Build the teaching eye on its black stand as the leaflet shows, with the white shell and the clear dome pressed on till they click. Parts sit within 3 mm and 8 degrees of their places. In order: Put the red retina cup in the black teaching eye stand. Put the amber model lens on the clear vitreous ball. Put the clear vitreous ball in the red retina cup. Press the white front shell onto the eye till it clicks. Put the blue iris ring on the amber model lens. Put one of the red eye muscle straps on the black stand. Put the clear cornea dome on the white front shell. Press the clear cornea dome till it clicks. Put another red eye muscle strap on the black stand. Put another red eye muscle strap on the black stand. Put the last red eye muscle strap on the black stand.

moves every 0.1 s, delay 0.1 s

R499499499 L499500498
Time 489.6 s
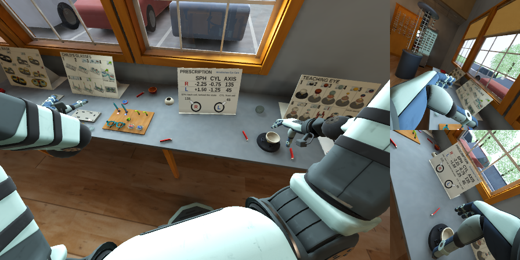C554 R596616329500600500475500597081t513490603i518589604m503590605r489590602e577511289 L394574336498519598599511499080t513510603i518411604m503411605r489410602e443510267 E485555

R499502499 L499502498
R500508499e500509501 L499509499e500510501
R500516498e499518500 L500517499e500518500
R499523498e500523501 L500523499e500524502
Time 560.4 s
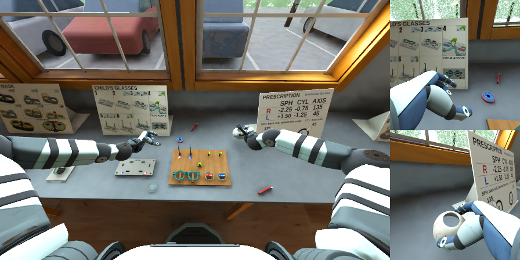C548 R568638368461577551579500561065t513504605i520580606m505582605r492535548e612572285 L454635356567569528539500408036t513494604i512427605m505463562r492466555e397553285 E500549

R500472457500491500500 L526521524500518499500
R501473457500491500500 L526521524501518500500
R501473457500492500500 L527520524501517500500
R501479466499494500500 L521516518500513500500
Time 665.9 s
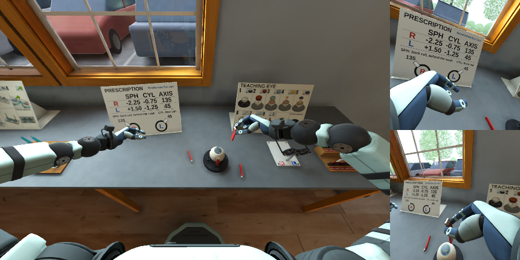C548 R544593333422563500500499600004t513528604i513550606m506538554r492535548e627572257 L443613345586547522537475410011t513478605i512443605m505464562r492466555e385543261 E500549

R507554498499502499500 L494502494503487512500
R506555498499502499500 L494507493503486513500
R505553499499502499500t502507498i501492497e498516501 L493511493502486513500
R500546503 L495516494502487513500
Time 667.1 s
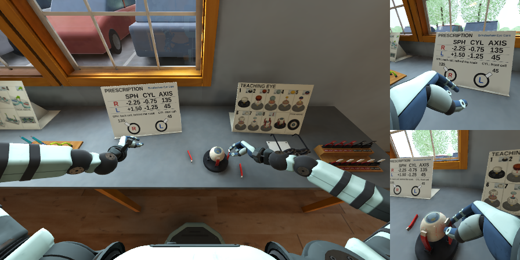C548 R546632334424565502504502600004t514527604i513550605m506538554r492535548e626582257 L437621341552568552571500430011t513478605i512443605m505464562r492466555e393536270 E500549

L499500501
R499499500 L499500500
hold
hold
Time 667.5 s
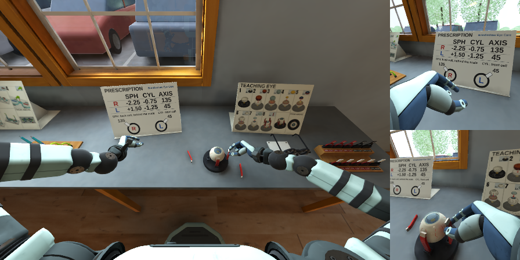C548 R546632335424564502504502600004t513527604i513550605m506538554r492535548e626582257 L437622342552568551571500429011t513478605i512443605m505464562r492466555e393536270 E500549

hold
R495504502501500499500
R491508505503499499500
R492509505
R496507503
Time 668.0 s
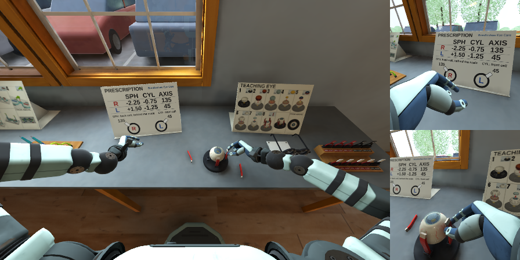C548 R544634336424565503504500600004t513527604i513550605m506538554r492535548e625584259 L437622342552568552571500429011t513478605i512443605m505464562r492466555e393536270 E500549

R498505502
R498505501
R499507499
R500509498
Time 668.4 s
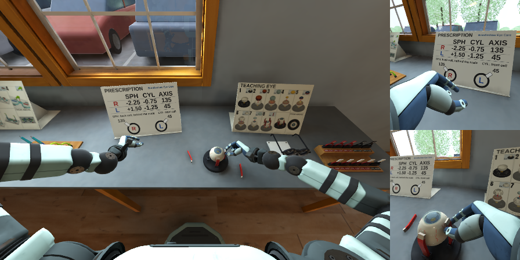C548 R543637337424565503503499600004t513527604i513550605m506538554r492535548e624586261 L437622342552568552571500429011t513478605i512443605m505464562r492466555e393536270 E500549

R501506498
R500503498
hold
hold
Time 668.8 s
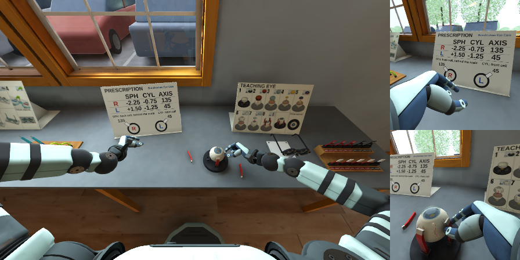C548 R543639337424565503503499600004t514527604i513550605m506538554r492535548e624587261 L437622342552568552571500429011t513478605i512443605m505464562r492466555e393536270 E500549

Rt499505499i501495499
Rt500502500i501498500
Rt500499500i500500499
Ri499500500
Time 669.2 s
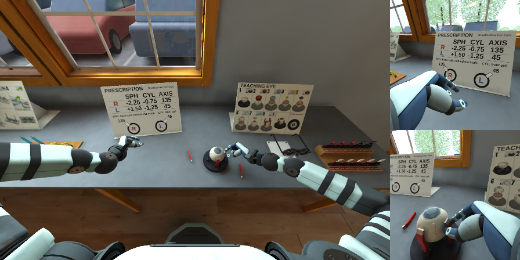C548 R543639337424565503503499600005t513527605i514550606m506538554r492535548e624587261 L437622342552568552571500429011t513478605i512443605m505464562r492466555e393536270 E500549

Rt500499500i499501500
Rt500499500i500501500
Rt500497500i500503500
Rt500493500i500508500m500500502r500499502
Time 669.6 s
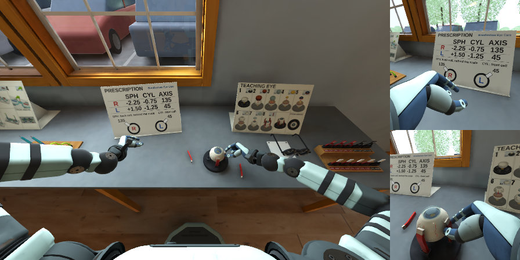C548 R543640337424565503503499600007t514525605i513551606m506538554r492535548e624587261 L437622342552568551571500429011t513478605i512443605m505464562r492466555e393536270 E500549

Rm500501503r500499504
Rt499497500m500499505r500499505
Rm500500503r500499505
hold
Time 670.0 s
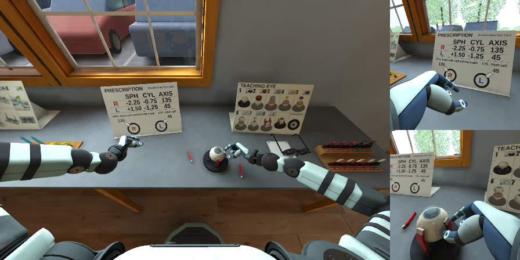C548 R543639337424565503503499600016t513519605i513559606m506537558r492534553e624587261 L437622342552568552571500429011t513478605i512443605m505464562r492466555e393536270 E500549

Rm500500502
hold
hold
Rm500500501
Rm500500501
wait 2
R508489498m500499501
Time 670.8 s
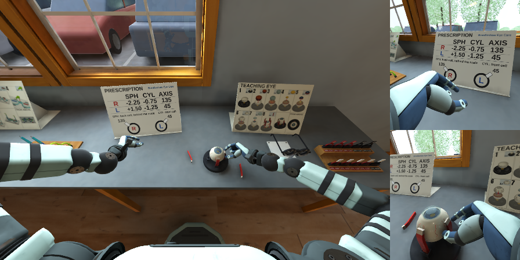C548 R543639337424565503503499600016t513520605i513559606m506537561r492534555e624587261 L437622342552568552571500429011t513478605i512443605m505464562r492466555e393536270 E500549

R517478498t500502500i500497500
R519469498t500504499i500495499
R516466497501498499500t500502500i500498500
R510476499502491498500
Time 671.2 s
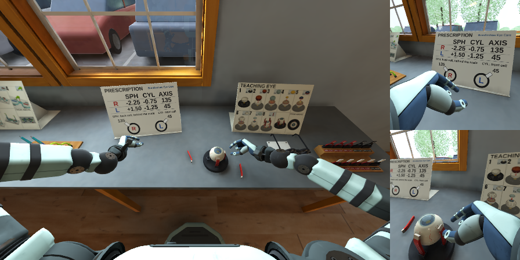C548 R549630337424565503503499600012t513522604i513556605m506536562r492534555e626582257 L437622342552568552571500429011t513478605i512443605m505464562r492466555e393536270 E500549

R505489500503485497500
R503497500503482496500
R504498500503481496500
R504498499503481496500
